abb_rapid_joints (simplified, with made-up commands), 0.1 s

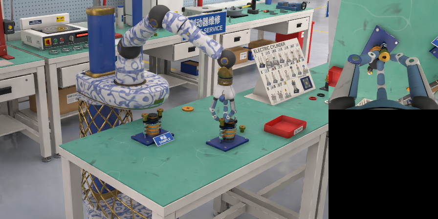R joints 16 52 36 81 -33 58 -157, 604 56 126, 0 0 -100, -100 -7 0, 22, tips 0 -19 147, 12 19 146, -15 0 143. Torso joints 579. Base. Camera 1773 -1375 848, -68 64 -35, 68 73 1
MoveAbsJ [16.2,51.7,36.0,81.2,-33.0,57.9,-156.9], v10, fine, tool0;
g_MoveTo 22.3;
Set_thumb [0.0,-19.1,147.2];
Set_index [12.5,19.4,146.4];
Set_middle [-15.3,0.0,142.8];
Set_torso [579.1];
Set_base [0.0,0.0,0.0];

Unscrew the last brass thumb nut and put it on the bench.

MoveAbsJ [13.5,50.2,30.5,81.2,-27.9,56.4,-134.9], v300, fine, tool0;
g_MoveTo 24.1;
Set_thumb [0.0,-21.1,146.2];
Set_index [14.7,19.2,146.5];
Set_middle [-15.3,2.0,141.8];
Set_base [0.1,-0.1,0.0];
